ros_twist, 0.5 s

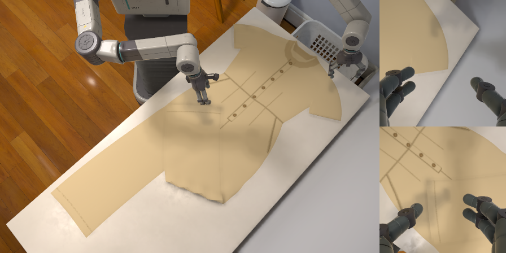R 521 250 267, 11 33 -94, 99 -9 9, 57, tips 0 -37 145, 12 37 146, -12 37 146. L 412 859 235, 20 29 -94, 25 91 33, 81, tips 0 49 146, 12 -48 147, -12 -48 147. Camera 1018 182 1351, -31 0 -95, 0 100 0

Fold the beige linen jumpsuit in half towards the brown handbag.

right_twist: {linear: {x: -0.013, y: 0.031, z: 0.015}, angular: {x: 0.06, y: -0.01, z: -0.07}}
right_gripper: {position: 0.058}
right_thumb: {thumb_x: 0.000, thumb_y: 0.000, thumb_z: 0.000}
right_index: {index_x: 0.000, index_y: 0.000, index_z: 0.000}
right_middle: {middle_x: 0.000, middle_y: 0.000, middle_z: 0.000}
left_twist: {linear: {x: 0.115, y: 0.039, z: 0.047}, angular: {x: 0.09, y: -0.16, z: 0.20}}
left_gripper: {position: 0.084}
left_thumb: {thumb_x: 0.000, thumb_y: 0.003, thumb_z: 0.000}
left_index: {index_x: 0.000, index_y: -0.002, index_z: 0.000}
left_middle: {middle_x: 0.000, middle_y: 0.000, middle_z: 0.000}
